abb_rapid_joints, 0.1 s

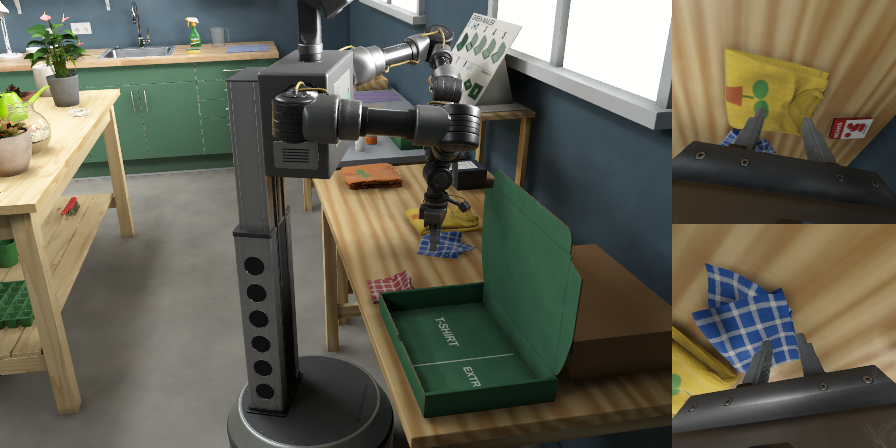R joints 88 -5 -119 102 -60 -9 22, 394 7 856, 0 3 -100, -12 -99 -3, 34. L joints 104 45 -126 131 -57 -12 99, 409 271 951, 9 -11 -99, 94 34 5, 51. Torso joints 799. Base. Camera 459 -1657 1658, -19 89 -41, 98 20 -2
T_ROB_R: MoveAbsJ [87.7,-5.0,-119.5,101.7,-59.9,-8.7,22.1], vmax, fine, tool0;
T_ROB_R: g_MoveTo 34.4;
T_ROB_L: MoveAbsJ [104.5,44.9,-125.8,131.0,-56.5,-12.2,99.4], vmax, fine, tool0;
T_ROB_L: g_MoveTo 50.5;
Set_torso [799.3];
Set_base [0.0,0.0,0.0];

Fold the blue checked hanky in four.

T_ROB_R: MoveAbsJ [86.3,-4.9,-120.2,100.8,-59.2,-9.8,21.2], vmax, fine, tool0;
Set_base [-0.2,0.0,0.0];
